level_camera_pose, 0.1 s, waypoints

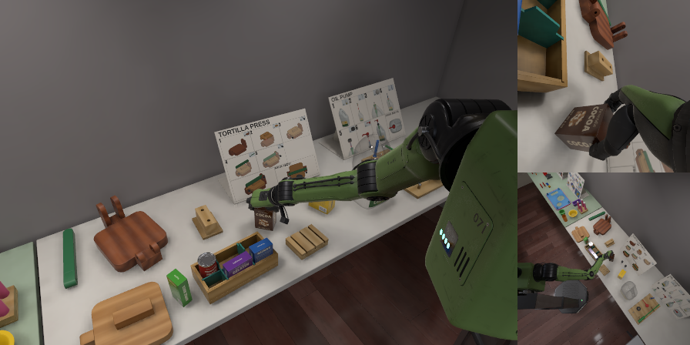R -5 844 929, 15 83 53, -96 0 27, 65, tips 15 6 124, 24 87 125, 6 87 125, -10 40 65. Base. Camera 1668, -2 59 81, 100 3 0
R499711482515583553404500527065t500500500i500500500m500500500r500500500 B500500500

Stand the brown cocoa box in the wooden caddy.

R499711482515583554404500527048t502540493i499480498m500481496r500500496
